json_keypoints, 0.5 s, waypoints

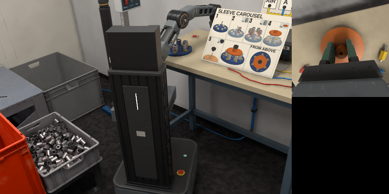R 619 -327 888, 37 -21 -91, -50 -86 0, 31. Base. Camera -1342 -443 1543, 82 29 -50, 28 -96 -9
{"arm": {"points": [575.0, -301.5, 996.5, 632.0, -304.6, 887.9, 606.0, -349.1, 887.8]}, "base": [0.0, 0.0, 0.000]}

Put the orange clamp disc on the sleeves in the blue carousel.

{"arm": {"points": [561.8, -265.2, 1063.5, 610.4, -280.8, 954.4, 600.7, -298.3, 954.5]}}
